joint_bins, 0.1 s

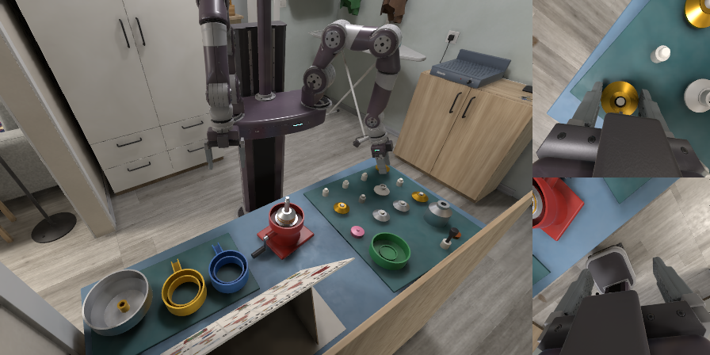R joints 12 -10 32 130 0 20 0, 310 -243 211, 14 -3 -99, -21 -98 0, 94. L joints 43 18 59 104 0 -26 0, 304 417 39, 30 28 -91, 68 -73 0, 57. Torso joints 699. Base. Camera 1025 -317 740, -74 21 -64, 29 96 -1

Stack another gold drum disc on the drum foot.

128 128 128 128 128 128 128 255 123 115 124 139 128 134 128 144 128 128 128 128
